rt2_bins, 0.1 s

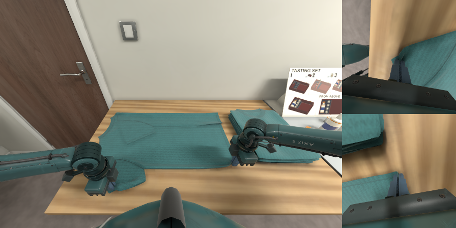R 391 -280 15, -1 0 -100, -100 0 1, 3. L 295 229 14, 0 0 -100, 100 0 0, 4. Base. Head 0 40. Camera 113 0 526, 77 0 -64, 0 -100 0

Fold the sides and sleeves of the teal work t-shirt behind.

0 129 128 130 128 128 128 255 128 128 133 129 126 128 241 128 128 128 128 128
